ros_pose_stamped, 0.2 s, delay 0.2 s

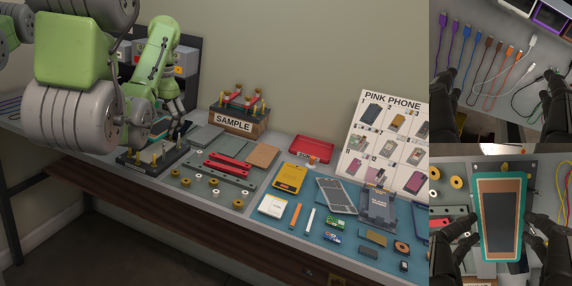R 439 -24 102, 1 0 -100, -12 99 0, 67, tips 18 -42 147, 18 42 147, -18 41 147, -18 -42 146. L 496 480 146, 0 0 -100, 50 -87 0, 126, tips 18 74 147, 18 -74 147, -18 -74 147, -18 74 147. Base. Camera -201 -565 498, 77 43 -46, 54 -84 11
right_pose: {position: {x: 0.4387, y: -0.0242, z: 0.1021}, orientation: {x: -0.060, y: 0.998, z: -0.001, w: 0.005}}
right_gripper: {position: 0.0674}
right_thumb: {thumb_x: 0.0184, thumb_y: -0.0418, thumb_z: 0.1468}
right_index: {index_x: 0.0184, index_y: 0.0416, index_z: 0.1467}
right_middle: {middle_x: -0.0184, middle_y: 0.0415, middle_z: 0.1467}
right_ring: {ring_x: -0.0184, ring_y: -0.0420, ring_z: 0.1465}
left_pose: {position: {x: 0.4956, y: 0.4800, z: 0.1456}, orientation: {x: 0.966, y: 0.257, z: -0.001, w: 0.000}}
left_gripper: {position: 0.1261}
left_thumb: {thumb_x: 0.0184, thumb_y: 0.0740, thumb_z: 0.1466}
left_index: {index_x: 0.0184, index_y: -0.0741, index_z: 0.1465}
left_middle: {middle_x: -0.0184, middle_y: -0.0741, middle_z: 0.1465}
left_ring: {ring_x: -0.0184, ring_y: 0.0741, ring_z: 0.1465}
base: {forward: 0.0000, left: 0.0000, turn_left: 0.000}

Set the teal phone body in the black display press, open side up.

right_pose: {position: {x: 0.4266, y: -0.0148, z: 0.0778}, orientation: {x: -0.062, y: 0.998, z: 0.000, w: 0.000}}
right_gripper: {position: 0.0528}
right_thumb: {thumb_x: 0.0184, thumb_y: -0.0295, thumb_z: 0.1456}
right_index: {index_x: 0.0184, index_y: 0.0238, index_z: 0.1447}
right_middle: {middle_x: -0.0184, middle_y: 0.0237, middle_z: 0.1448}
right_ring: {ring_x: -0.0184, ring_y: -0.0248, ring_z: 0.1446}
left_pose: {position: {x: 0.4962, y: 0.4799, z: 0.1454}, orientation: {x: 0.966, y: 0.257, z: -0.001, w: 0.000}}
